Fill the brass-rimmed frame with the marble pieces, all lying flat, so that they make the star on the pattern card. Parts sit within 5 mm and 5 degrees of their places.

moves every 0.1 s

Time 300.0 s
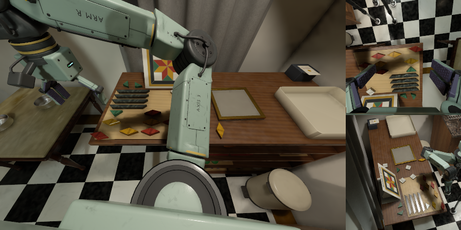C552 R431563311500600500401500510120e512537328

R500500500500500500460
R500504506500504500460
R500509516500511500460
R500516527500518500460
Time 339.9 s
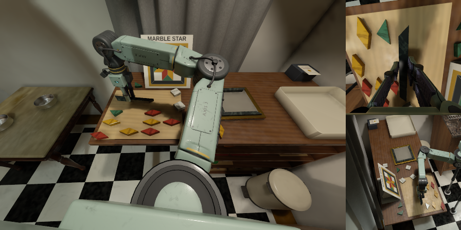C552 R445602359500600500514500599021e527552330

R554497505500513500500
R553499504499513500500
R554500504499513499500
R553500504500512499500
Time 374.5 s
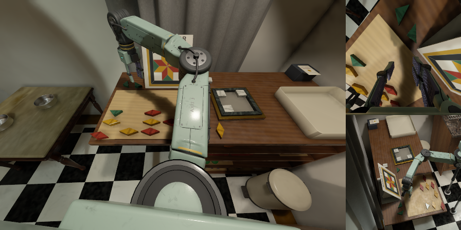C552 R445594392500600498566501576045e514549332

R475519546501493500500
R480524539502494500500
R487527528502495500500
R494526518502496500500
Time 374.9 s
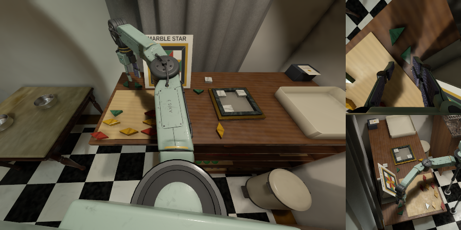C552 R437605406500600499559501581045e492556335

R499520509
R502514504501499500500
R502508501
R501504500
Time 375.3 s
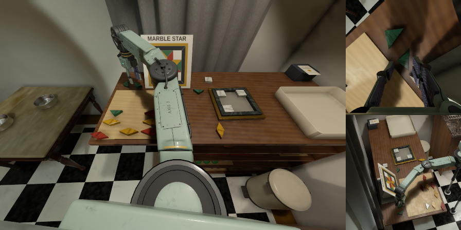C552 R438610407500600499558500582045e491559336

hold
hold
R500507500
R500514500
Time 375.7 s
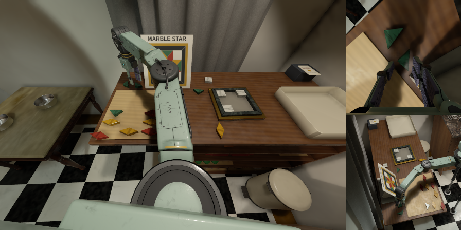C552 R438612407500600500558500582045e492560336

R500517500
R500514499
R500509499
R500505500
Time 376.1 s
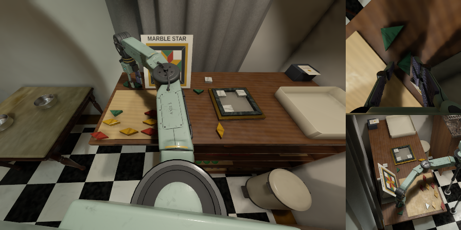C552 R438617407500600500558500582045e493563337

R500502501
hold
hold
R500500500500500500460
R500500500500500500460
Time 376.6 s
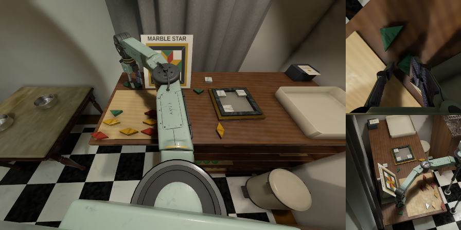C552 R438617407500600500558500582044e493563337

R500500500500500500460
R500500500500500500460
hold
hold
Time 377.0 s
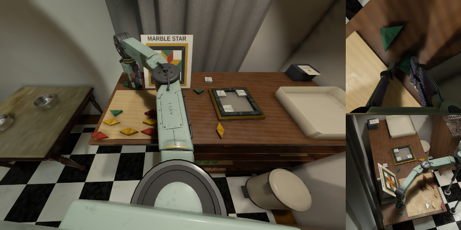C552 R438617407500600500558500582033e493563337

R500499500
R500493500
R500487500
R500483499
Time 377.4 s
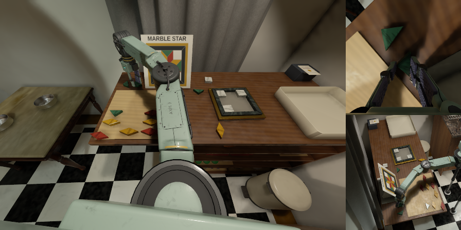C552 R438615407500600500558500582033e493562336

R500483499
R500487500
R500492500
hold
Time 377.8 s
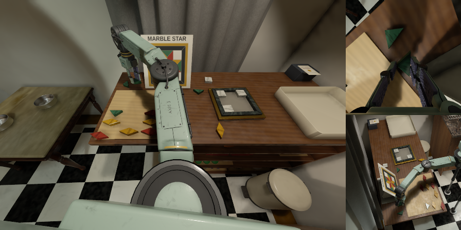C552 R438609407500600500558500582033e492559336

R500499500
hold
hold
R502488499501502500500
R505475496501504500500
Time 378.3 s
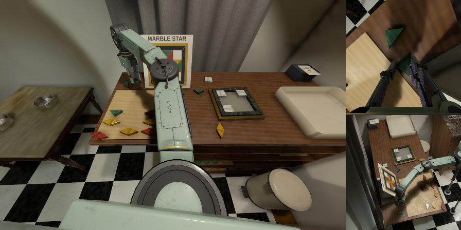C552 R438607407500600500559500581033e492558335

R514467488500505500500
R524466481499506500500
R535470476499507500500
R541477473499508500500
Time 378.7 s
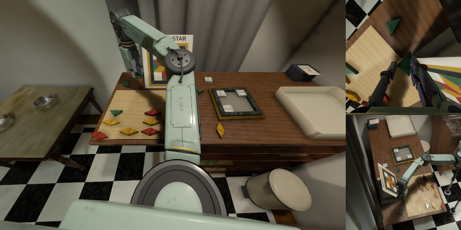C552 R447594400500600501565499576033e507550334

R545485473499508500500
R547490475499507500500
R549495477499507500500
R551497479499508500500
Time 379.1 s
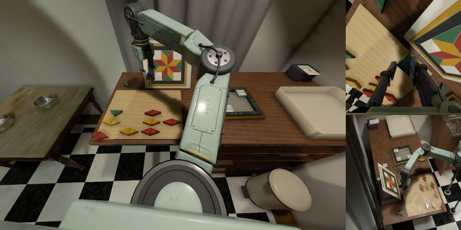C552 R467589389500600501574499568033e531545326

R552499481499508500500e546502479
R554499483499508500500e544503477
R554500486499507500500
R554500488499508500500
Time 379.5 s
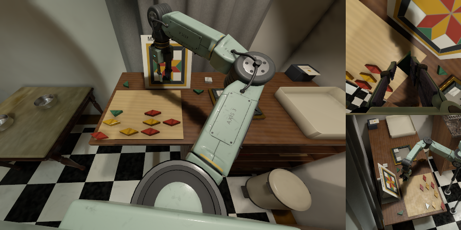C552 R490589382500600501581499559033e550546316

R555500489499508500500
R556500491499508500500
R555500493499507500500
R555500494499507500500
